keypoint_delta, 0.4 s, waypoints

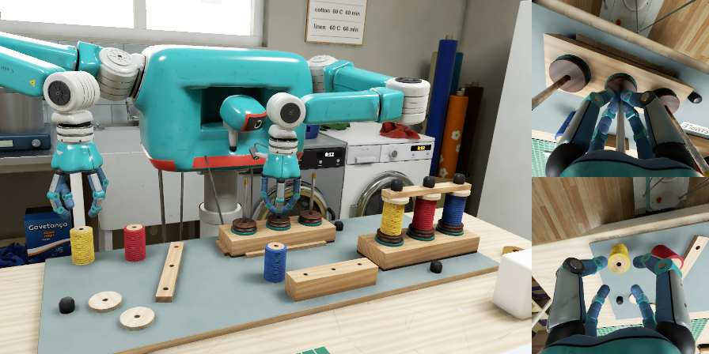R -331 298 753, 0 100 0, 86 0 -52, 50, tips 0 -32 123, 32 0 123, 0 32 123, -32 0 123. L 44 329 877, -1 100 0, 2 0 100, 5, tips 0 9 123, 9 0 124, 0 -9 124, -10 0 124. Base. Camera 422, 1 28 96, 100 -5 0

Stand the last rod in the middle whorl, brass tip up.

R500500500504500497496500502t500499500i500500500m500500500r500500500 L500467500501499509501499492t500509499i509500499m500492500r492500499 B500500500
